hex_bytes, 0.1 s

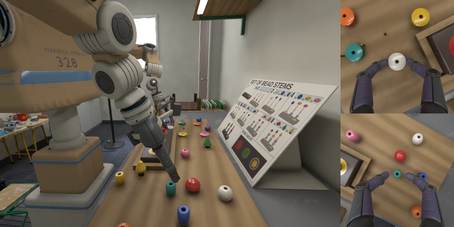R -6 220 324, 36 92 15, 37 0 -93, 37, tips 0 -27 146, 0 26 147. L -10 272 784, 35 92 -18, -47 0 -88, 40, tips 0 28 146, 0 -28 146. Base. Camera 300, -1 25 97, 100 2 0

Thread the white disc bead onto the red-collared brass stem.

800800800800800800B4C800800800800800800800800800800800800CF18008147F58008437F5800800800
